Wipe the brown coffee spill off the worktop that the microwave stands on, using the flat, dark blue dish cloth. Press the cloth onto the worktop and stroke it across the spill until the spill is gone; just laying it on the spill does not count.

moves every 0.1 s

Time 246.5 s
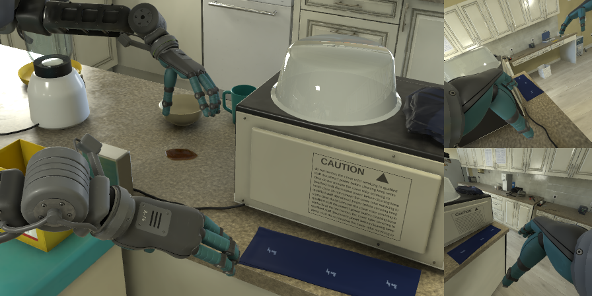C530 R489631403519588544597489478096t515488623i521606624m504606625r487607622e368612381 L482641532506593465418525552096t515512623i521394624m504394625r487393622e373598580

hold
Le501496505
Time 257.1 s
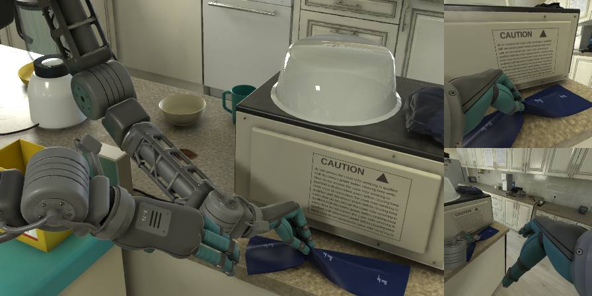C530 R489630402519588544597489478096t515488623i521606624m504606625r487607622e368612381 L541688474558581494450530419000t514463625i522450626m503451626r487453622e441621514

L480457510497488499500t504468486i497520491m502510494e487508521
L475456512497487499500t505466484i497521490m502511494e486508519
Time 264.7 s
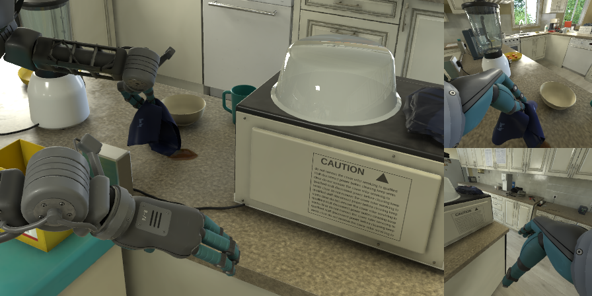C530 R489631403519588544597489478096t515488623i521606624m504606625r487607622e368612381 L454663586528587541573508433000t515462625i526452625m503451626r487453621e371609562

L507550499496501506500t503470487i492515493m502510495e518514495
L507548499t505467484i495519491m502512494e517513494
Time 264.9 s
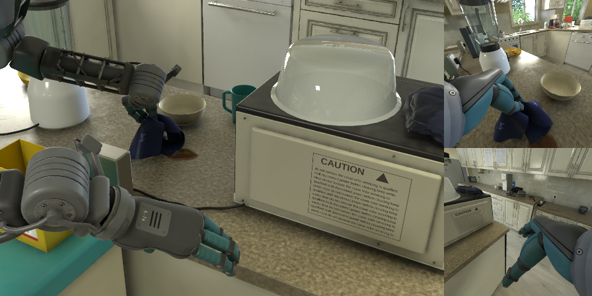C530 R489631403519588544597489478096t515488623i521606624m504606625r487607622e368612381 L455674586525589538573509432000t514462625i521449626m504451627r487453621e375612561

L506543499t506463481i498524488m501513493e515511494
L505537499t506459477i496526486m502514491e514509495
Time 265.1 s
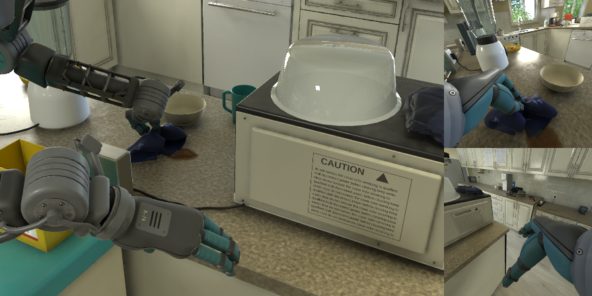C530 R489631403519588544597489478096t515488623i521606624m504606625r487607622e368612381 L456683586524589538573509432000t514462625i522450626m502452626r487453621e378614559

L505531499t507456474i496528485m504514491
L504523500
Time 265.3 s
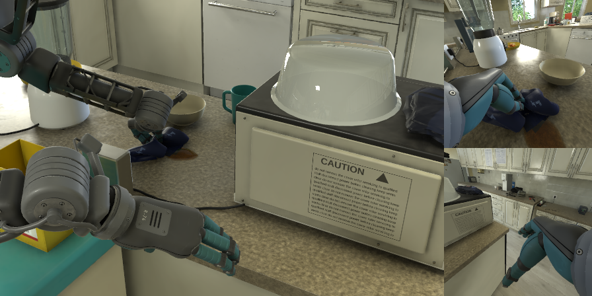C530 R489630403519588544597489478096t515488623i521606624m504606625r487607622e368612381 L457688585525589538573509432000t514461625i522450626m503451626r487453621e381616558

L503516500t507459477i496526486m502514492
L501509500t505466483i497522489m503512493
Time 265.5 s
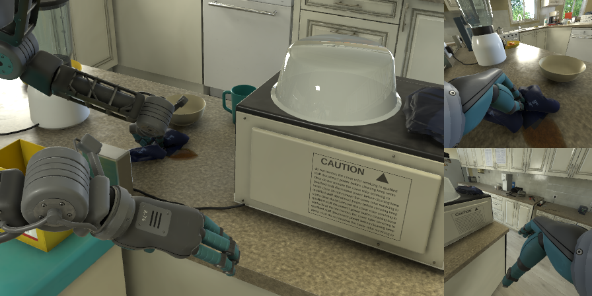C530 R489631403519588544597489478096t515488623i521606624m504606625r487607622e368612381 L458692586525589538573509432000t514461625i522450626m503451627r487453621e383617558

Lt504474489i497517492m502509495
Lt504471487i497519491m502510494
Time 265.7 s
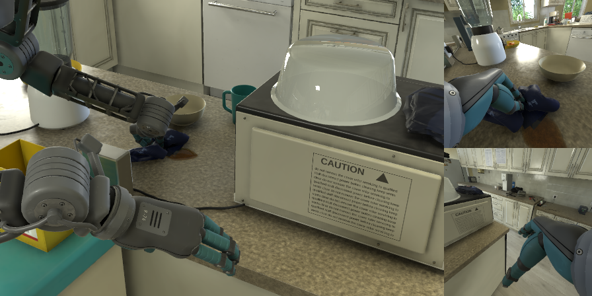C530 R489631403519588544597489478096t515488623i521606624m504606625r487607622e368612381 L458692586525589538573509432000t514461625i522449626m503451627r487454621e383617557

Lt505467484i497521490m503512494
Lt505463481i495523488m501514492
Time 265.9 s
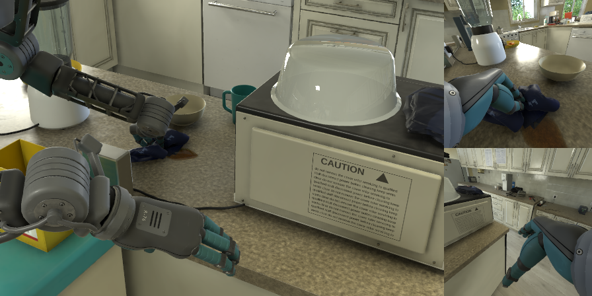C530 R489631403519588544597489478096t515488623i521606624m504606625r487607622e368612381 L458692586525589538573509432000t514461625i522449626m502451626r488454621e383617557

L502502498t506460478i495526487m501515492
L509503492499502501500t507457474i496528484m504515491
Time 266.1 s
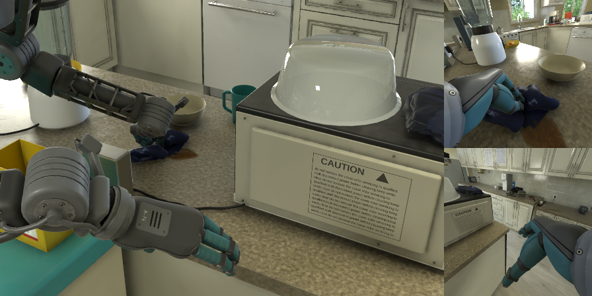C530 R489631403519588544597490478096t515488623i521606624m504606625r487607622e368612381 L458692585525589538573509432000t514461625i522450626m503451626r488454621e383617557

L519503485498504501500i495528485
L533503479498506500500
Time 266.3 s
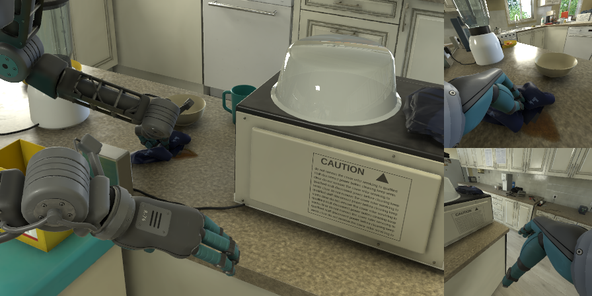C530 R489631403519588544597489478096t515488623i521606624m504606625r487607622e368612381 L463692582525590536570509429000t514461625i522449626m503451626r488454621e385618557

L543503475499507500500
L548503473500508500500
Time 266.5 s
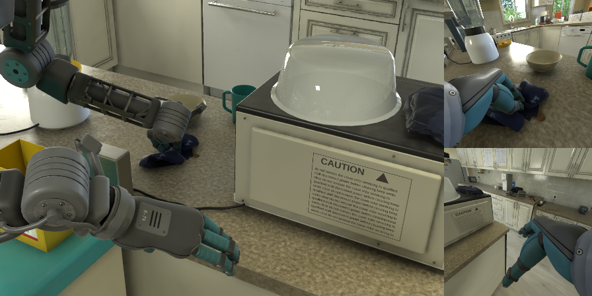C530 R489631403519588544597489478096t515488623i521606624m504606625r487607622e368612381 L470692578526590535567509426000t514461625i522450626m503451626r488454621e392621555

L547503475500508499500
L539503482500506499500
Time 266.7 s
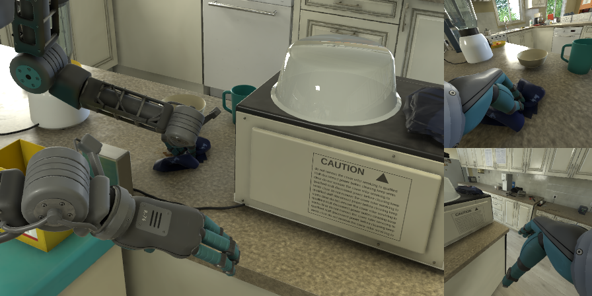C530 R489631403519588544597489478096t515488623i521606624m504606625r487607622e368612381 L482692573529590533562509422000t514461625i522450626m503451626r488454621e399623553

L527503492499504499500
L508503504499501500500
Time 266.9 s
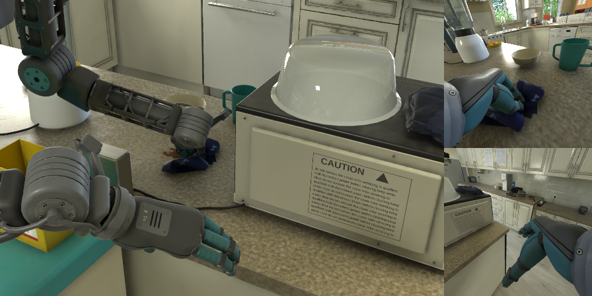C530 R489631403519588544597489478096t515488623i521606624m504606625r487607622e368612381 L486692572530590532561508421000t514461625i522450626m503451626r488454621e404624552

L489503515500498500500
L472504525500495500500
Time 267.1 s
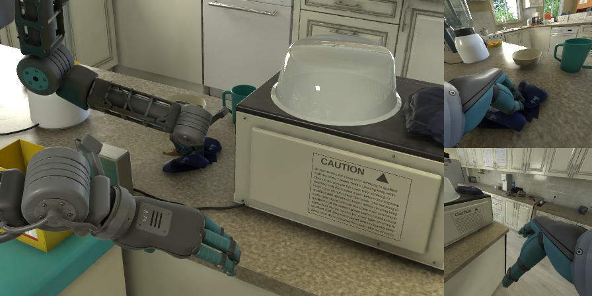C530 R489630402519588544597489478096t515488623i521606624m504606625r487607622e368612381 L484692575529590533562508422000t514461625i522450626m503451626r488455620e403624553

L459504532500493500500
L454504533500492500500
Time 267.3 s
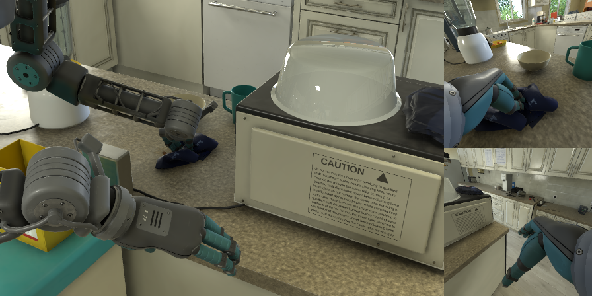C530 R489630403519588544597489478096t515488623i521606624m504606625r487607622e368612381 L475692582528590534566508426000t514461625i522450626m503451626r488455620e396623554

L455504532501492501500
L464504528501493501500
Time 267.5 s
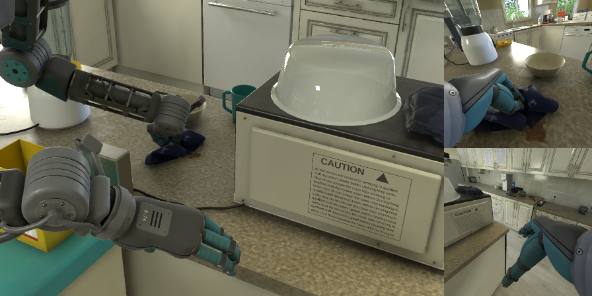C530 R489630403519588544597489478096t515488623i521606624m504606625r487607622e368612381 L467692588526590536570508429000t514461625i522450626m503451626r488456620e390620555

L477504521
L497504510
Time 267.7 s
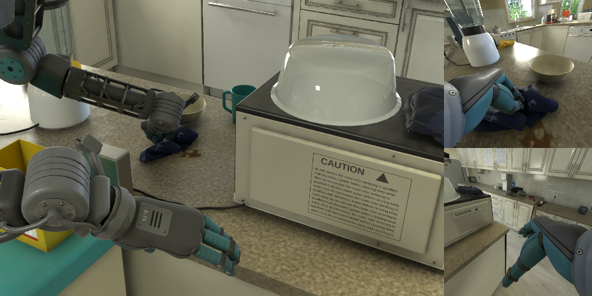C530 R489630403519588544597489478096t515488623i521606624m504606625r487607622e368612381 L464692592525590536572508431000t514461625i522450626m503451626r488456620e387619556

L515504500500502501500
L534504489500505500500
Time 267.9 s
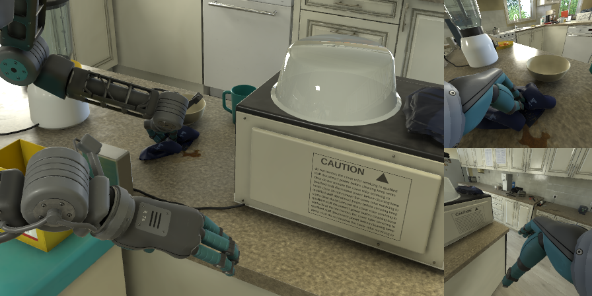C530 R489631403519588544597490478096t515488623i521606624m504606625r487607622e368612381 L468692591524590536570509430000t514461625i522449626m503451626r488455620e389620556

L547504481500507499500
L551503475500508499500r501503498
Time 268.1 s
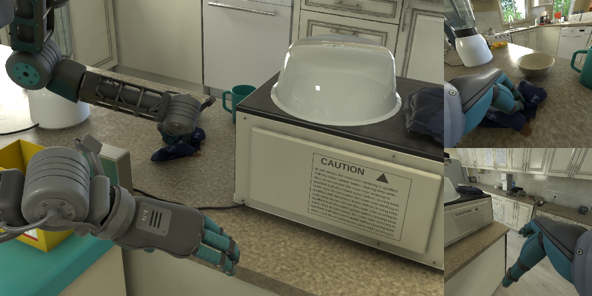C530 R489631403519588544597489478096t515488623i521606624m504606625r487607622e368612381 L478692587527590535567509426000t514461625i522449626m503451626r488454620e396622555

L548503477500508499500
L540503483500507500500r501503499
